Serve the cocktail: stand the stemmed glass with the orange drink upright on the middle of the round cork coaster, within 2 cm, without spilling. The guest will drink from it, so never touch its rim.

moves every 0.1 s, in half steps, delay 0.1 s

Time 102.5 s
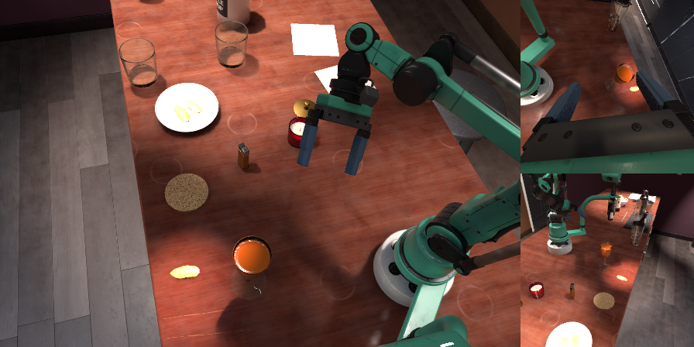C559 R530636334481565426409461489076

hold
R496504498503504500500
R489512499506508500500
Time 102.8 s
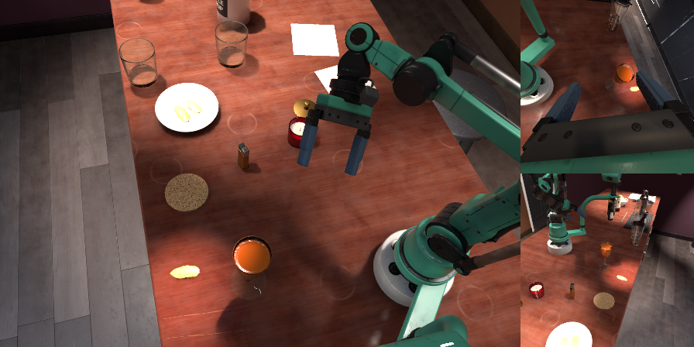C559 R530636334481565427409461489076

R477528498506516498500
R465544496505522493500
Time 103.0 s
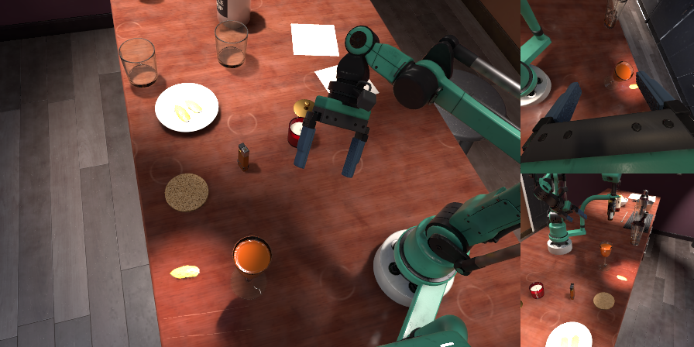C559 R528638334478567429408461492076

R458558494498522489500
R461562497489516484500
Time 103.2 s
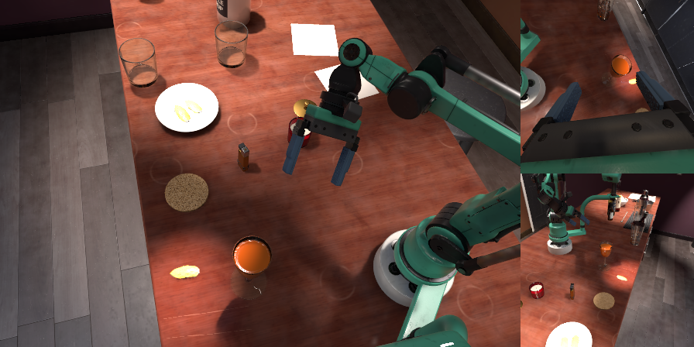C559 R524643333474568432407464499076

R465566499480512480500
R470566502476510478500
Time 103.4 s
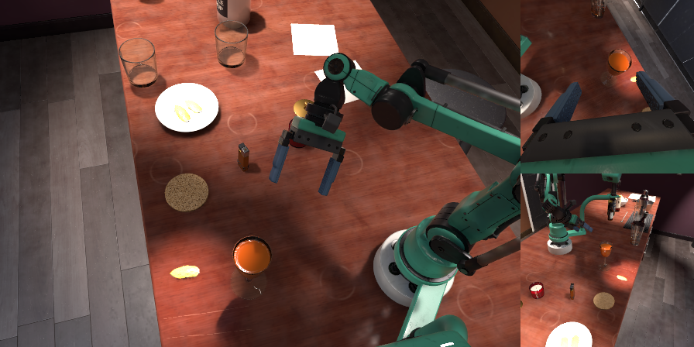C559 R520650333475566429405470506076

R470568502479512479500
R470568502482514479500
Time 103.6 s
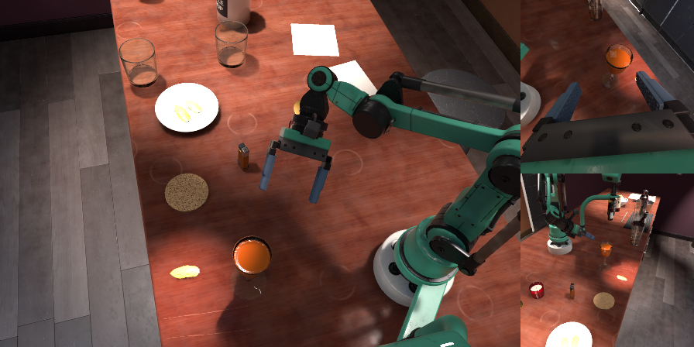C559 R517657333477562424403479512076

R469564498483516480500
R468558493484518482500
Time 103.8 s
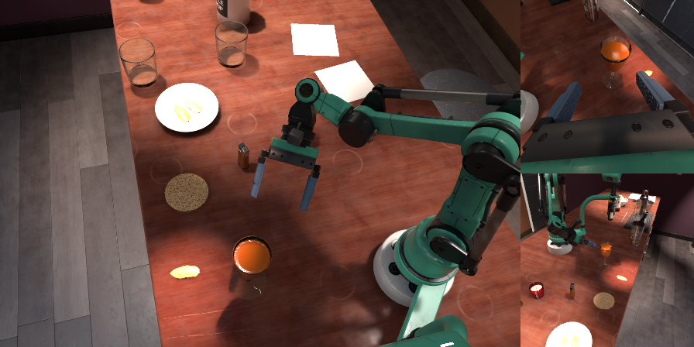C559 R513664333478558422402487518076

R475542490487514485500
R487524488490508488500
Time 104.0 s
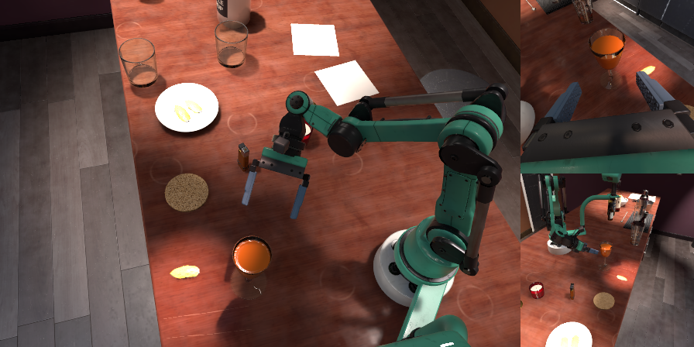C559 R510670332477555420403495525076

R495512491
R497504497497500497500
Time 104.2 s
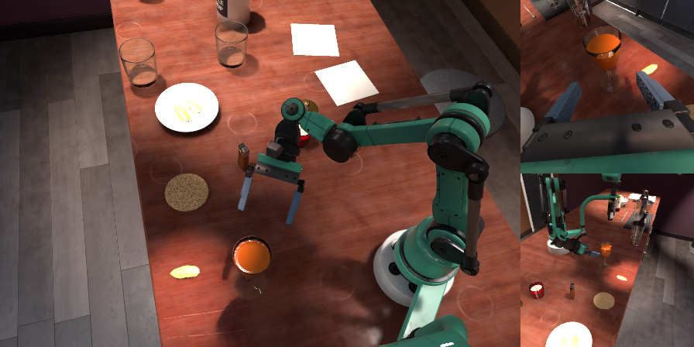C559 R509672331477553419404500527076

hold
hold
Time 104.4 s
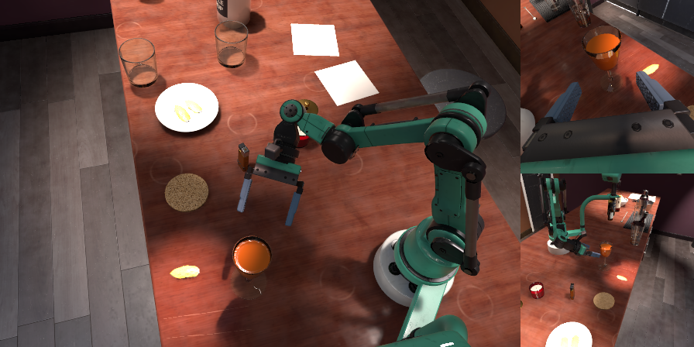C559 R509672331478553418404500527076

R500500497
R497506487
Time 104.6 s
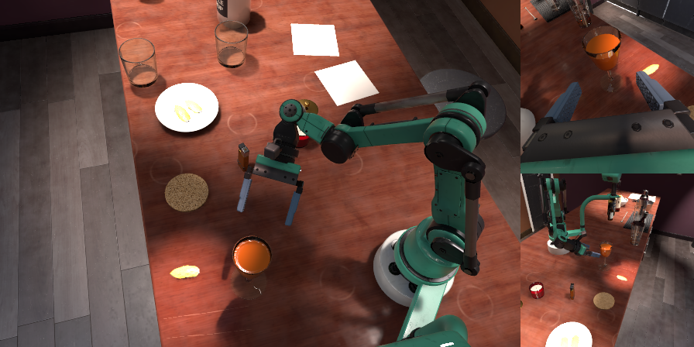C559 R509672331478553418404500527076

R493514474
R489522459
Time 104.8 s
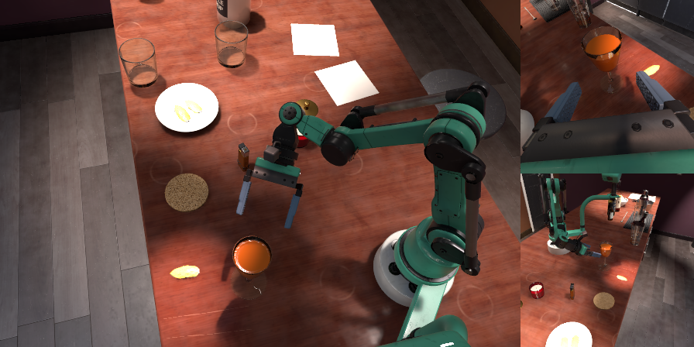C559 R508673329478553418404500527076

R484526448
R485528442
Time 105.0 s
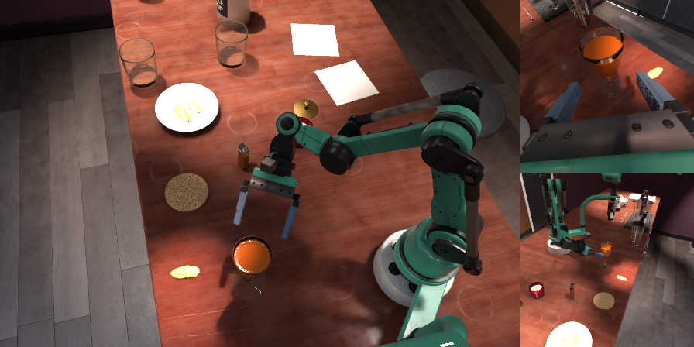C559 R507676324478553418404500527076

R486526446
R489520457
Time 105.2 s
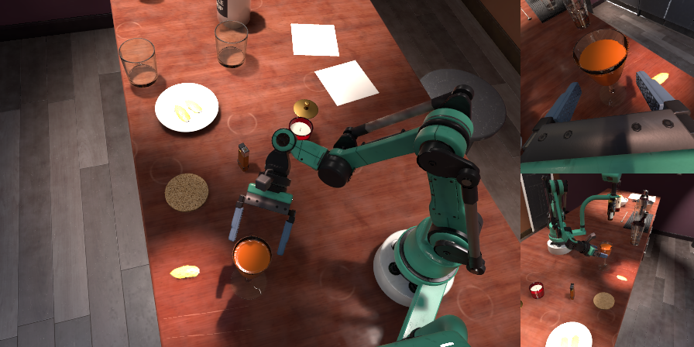C559 R505679318478553418404500527076

R490514467498500501492
R495508478
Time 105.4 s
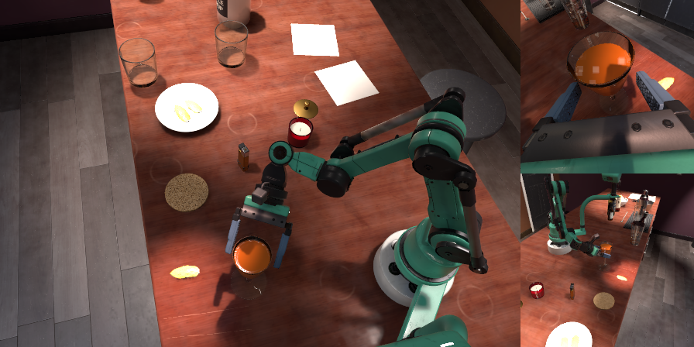C559 R504681314478553418404500527076

R497506487
R498504494
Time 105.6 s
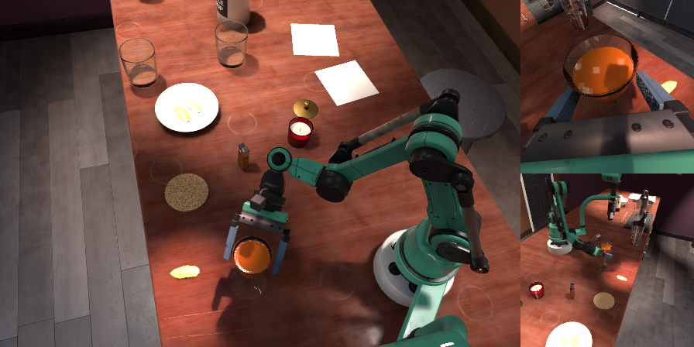C559 R504681312477553418404500527070

hold
R500500500
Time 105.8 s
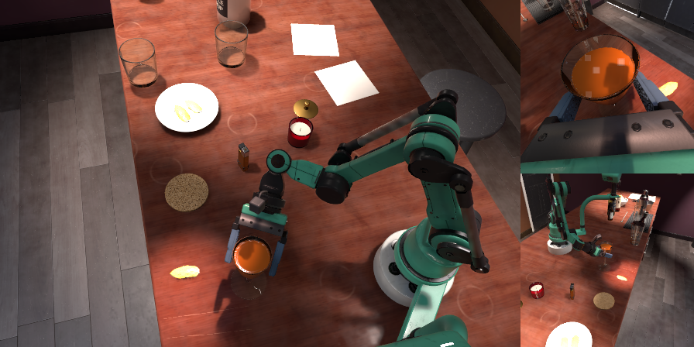C559 R503682311477553418404500527068

hold
hold
hold
R500500500500500500496
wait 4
